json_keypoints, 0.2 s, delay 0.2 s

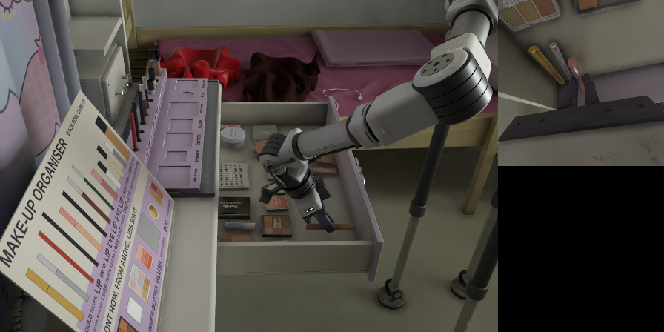R 534 117 54, -54 9 -84, -15 -99 -1, 13. Base. Camera 884 899 804, -17 -80 -58, -98 20 2
{"arm": {"points": [598.6, 107.0, 154.8, 536.2, 133.7, 54.5, 531.4, 101.0, 54.2]}, "base": [0.0, 0.0, 0.000]}

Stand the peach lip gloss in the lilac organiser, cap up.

{"arm": {"points": [629.6, 48.6, 245.9, 603.2, 68.0, 129.5, 599.0, 38.9, 129.3]}}
